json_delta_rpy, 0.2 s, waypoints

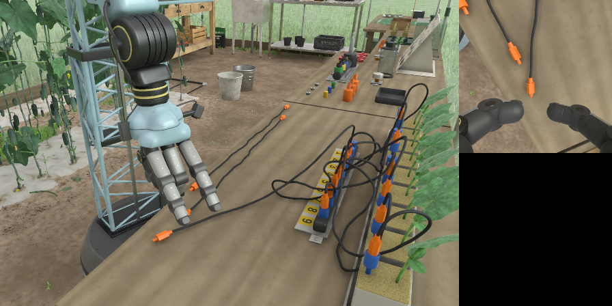R 671 -309 111, 9 1 -100, 99 -10 9, 26, tips 0 -26 158, 30 124 157, 0 24 160, -30 125 157. Base. Camera 1195 -618 495, -66 60 -45, 67 74 1

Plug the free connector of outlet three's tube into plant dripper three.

{"arm": {"position": {"x": 0.8, "y": -14.1, "z": -40.0}, "rotation": {"roll": -0.2, "pitch": 0.4, "yaw": 0.7}, "thumb": {"thumb_x": 0.0, "thumb_y": -0.7, "thumb_z": 0.3}, "index": {"index_x": 0.0, "index_y": -0.5, "index_z": 0.6}, "middle": {"middle_x": 0.0, "middle_y": 0.1, "middle_z": -0.1}, "ring": {"ring_x": 0.0, "ring_y": -1.0, "ring_z": 0.7}}, "base": {"forward": -0.2, "left": 0.0, "turn_left": 0.0}}
